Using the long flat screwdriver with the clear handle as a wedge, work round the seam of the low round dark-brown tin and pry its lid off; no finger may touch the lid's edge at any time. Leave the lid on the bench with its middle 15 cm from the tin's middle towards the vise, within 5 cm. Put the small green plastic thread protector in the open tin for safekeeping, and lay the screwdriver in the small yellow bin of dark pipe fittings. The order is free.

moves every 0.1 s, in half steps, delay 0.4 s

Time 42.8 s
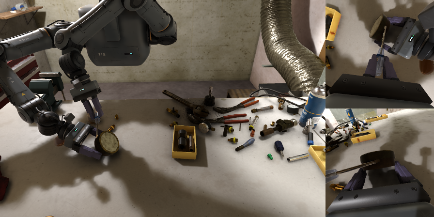C533 R447636388590539483482499402081e334568443 L437619411532590471405529486021e475516449

hold
hold
hold
R489522503 L514500498
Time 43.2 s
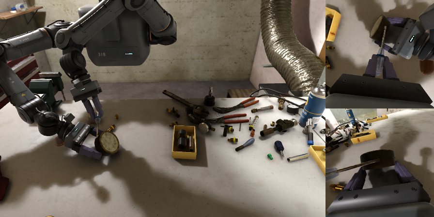C533 R447636388591539483482499402081e334568443 L437619411532590470405529486021e475516448

R489524503 L519500498
L517498498
hold
hold
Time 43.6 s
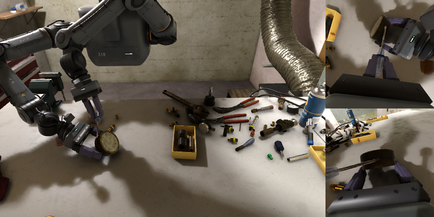C533 R447636388591538483482499402081e334568443 L437619411532590470405529486022e476516448

hold
hold
L500500500
hold
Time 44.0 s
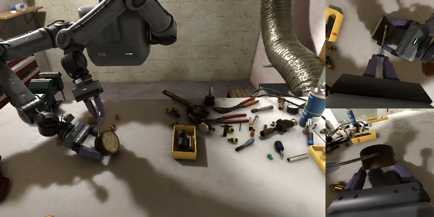C533 R446637388591538483482499402082e334569443 L439619411533589470406530484022e476516448

hold
hold
hold
hold
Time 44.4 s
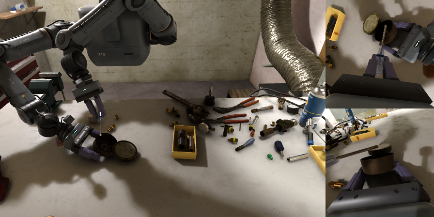C533 R445638388590540483482500402081e334569443 L440619411535589470406531483021e475516448

R490504502 L521502495503506504500
R480500503 L544504489504512506500
R468496506 L570504482504520509500
R455492508 L586506477507526513500
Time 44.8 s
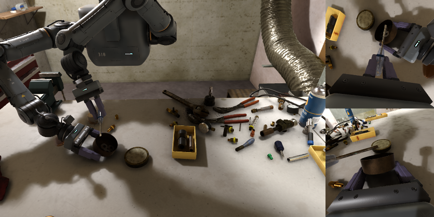C533 R445638388590540483482500402081e334569443 L440619411534589470406530483021e475516448

R444490507e457498532 L595508473508528515500e634486497
R436494510e453504539 L598510472508528515500e633494508
R434496511 L596510471508528515500e642516508
R437494508 L595512468507528513500e655548505
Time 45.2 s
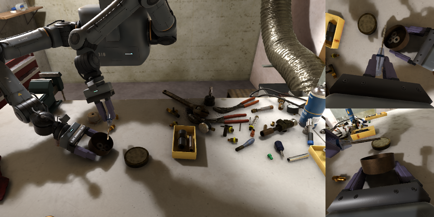C533 R441638389590541483481500402081e331568445 L449619408528591470404527492021e488514446

R451496508 L596512466507528513500e655570513
R465498507 L596514466507528513500e637572526
R483498502 L589516467507526513500e613572529
L576522470505522512500e581558526
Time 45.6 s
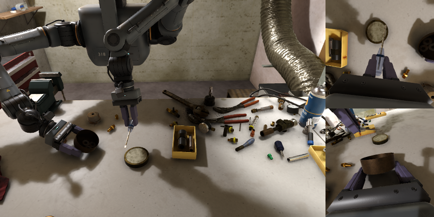C533 R426636392590541483481500402081e321567453 L473622400508596472403514518021e519514446

L550532481504516506500e547546513
L522540493501508503500e523544498
L495536502
L478526507500502500500
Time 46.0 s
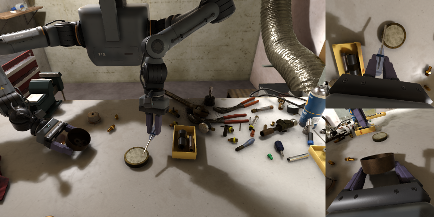C533 R419636393590541483482500402081e317566458 L493626392494597477407503538021e550530450

L466512514
L459502519
L456500520
L456500520
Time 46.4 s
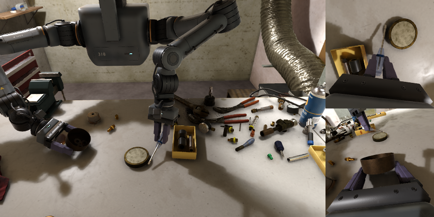C533 R420636393590541483482500402081e317566458 L496633391490597479410500543021e557538450

L456500520
L456500520
L456500520
L456498520
